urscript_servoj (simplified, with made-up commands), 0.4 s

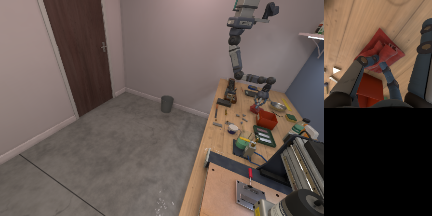R joints 44 23 82 1 -106 -7, 309 -300 874, 0 0 -100, 79 -61 0, 4, tips 0 -6 148, 111 0 132, 0 14 148, -110 0 133. Torso joints 538. Base. Camera -706 -1451 1503, 5 83 -56, 100 1 10
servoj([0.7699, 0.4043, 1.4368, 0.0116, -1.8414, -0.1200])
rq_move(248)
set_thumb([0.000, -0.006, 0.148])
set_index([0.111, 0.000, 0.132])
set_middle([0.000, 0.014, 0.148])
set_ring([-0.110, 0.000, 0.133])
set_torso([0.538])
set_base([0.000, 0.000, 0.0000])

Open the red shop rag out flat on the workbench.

rq_move(244)
set_thumb([0.000, -0.011, 0.147])
set_index([0.115, 0.000, 0.129])
set_middle([0.000, 0.011, 0.147])
set_ring([-0.114, 0.000, 0.129])
set_base([0.000, 0.000, -0.0001])
